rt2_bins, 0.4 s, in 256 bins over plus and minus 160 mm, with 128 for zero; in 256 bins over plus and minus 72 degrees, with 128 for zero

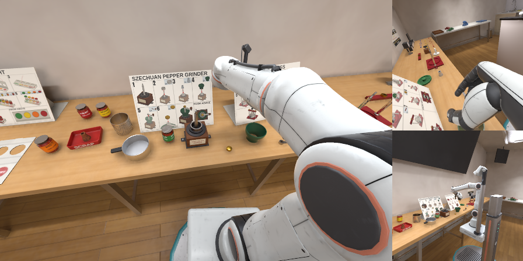R 546 -163 1035, 59 -37 -72, -54 -84 0, 21, tips 21 37 176, 22 96 178, 9 61 105, -14 57 94, -30 55 85. Base. Head -1 48. Camera 19 155 1426, 67 -1 -74, -2 -100 0

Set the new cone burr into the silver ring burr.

0 136 53 108 128 128 114 217 128 128 128 128 128 128 128 128 128 128 128 128 128 128 128 128 128 128 128 128
